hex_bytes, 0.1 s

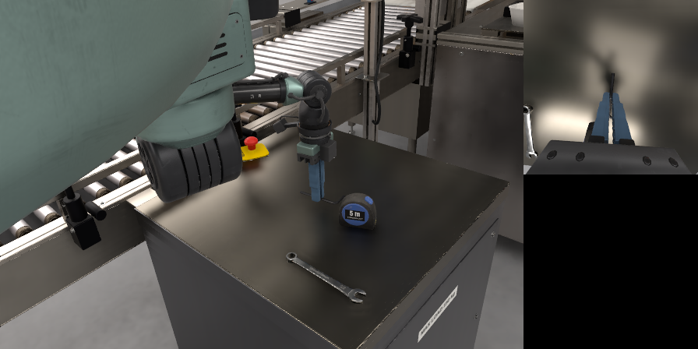R 66 552 818, 0 100 0, 62 0 79, 5. Camera 1420, -5 51 86, 99 10 0

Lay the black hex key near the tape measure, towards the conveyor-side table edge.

832800830800800800FFF
